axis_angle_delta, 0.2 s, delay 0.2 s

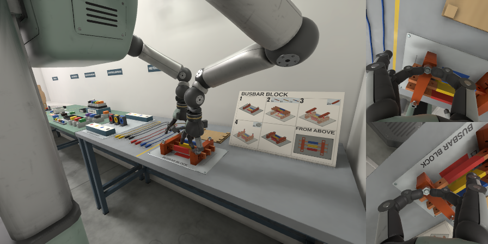R 385 -83 64, 8 12 -99, 52 84 14, 11, tips 0 -16 129, 23 85 142, 0 13 130, -23 87 141. L 523 98 63, -3 14 -99, 23 -96 -14, 11, tips 0 17 129, 23 -77 145, 0 -13 130, -23 -79 145. Base. Camera -135 -450 387, 75 60 -29, 61 -79 -7

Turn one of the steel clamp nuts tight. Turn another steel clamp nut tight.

right position: 0.0 -0.2 -0.2; rotation: 0.00 0.00 -1.00 40.9; gripper: 0.0; thumb: 0.0 0.9 -0.5; index: 0.0 0.0 0.0; middle: 0.0 -1.5 -0.8; ring: 0.0 0.1 0.0
left position: 0.1 0.0 -0.1; rotation: 0.00 0.01 -1.00 49.7; gripper: 0.0; thumb: 0.0 -0.9 -0.6; index: 0.0 0.0 0.0; middle: 0.0 1.4 -0.8; ring: 0.0 0.0 0.0
base: 0.0 0.0 0.0
